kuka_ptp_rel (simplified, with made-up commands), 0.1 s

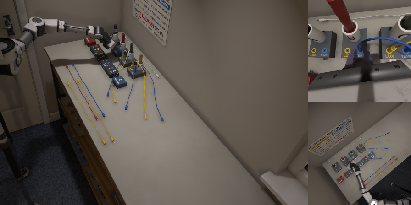R joints -58 92 103 76 -69 -44 -42, 946 251 905, 63 13 -77, 21 -98 0, 21. Torso joints 665. Base. Camera 228 -1294 2047, 42 59 -69, 86 -49 10

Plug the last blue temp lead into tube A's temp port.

PTP_REL {A1 -1.41, A2 0.93, A3 -0.53, A4 2.55, A5 0.24, A6 -0.88, A7 -1.00}
